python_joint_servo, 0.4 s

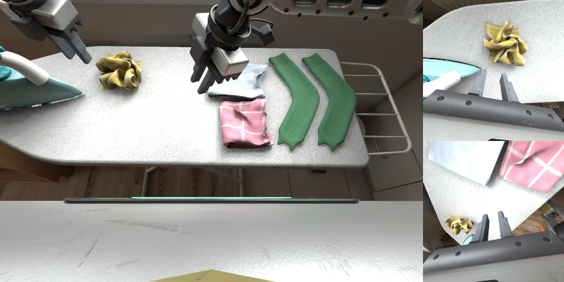R joints 83 25 -93 105 -93 65 -42, 391 25 979, 0 37 -93, -85 -49 -19, 21. L joints 109 58 -118 104 94 -73 25, 450 293 1001, 7 0 -100, -31 -95 -2, 31. Torso joints 475. Base. Head 0 66. Camera 99 0 1324, 41 0 -91, 0 -100 0
right.servo_j([1.449, 0.443, -1.616, 1.840, -1.630, 1.134, -0.742])
right.gripper.move(0.021)
left.servo_j([1.903, 1.018, -2.064, 1.811, 1.647, -1.279, 0.432])
left.gripper.move(0.031)
torso.move(0.475)
base.move(0.000, 0.000, 0.000)
head.move(0.000, 1.150)

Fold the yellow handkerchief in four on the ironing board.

right.servo_j([1.402, 0.291, -1.593, 1.642, -1.631, 1.086, -0.560])
right.gripper.move(0.018)
left.servo_j([1.900, 0.996, -2.075, 1.748, 1.686, -1.296, 0.592])
